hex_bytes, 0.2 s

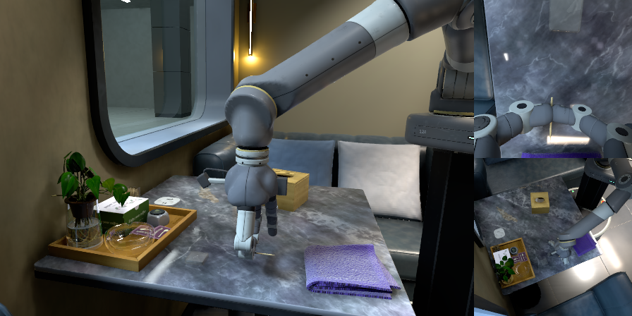R 29 317 604, 0 100 0, 22 0 97, 0, tips 0 -11 157, 30 109 169, 0 6 159, -30 107 169. Camera 354, 0 21 98, 100 -1 0

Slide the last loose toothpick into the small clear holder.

801807712800800800FFF8008008008008008008008008008008137F8
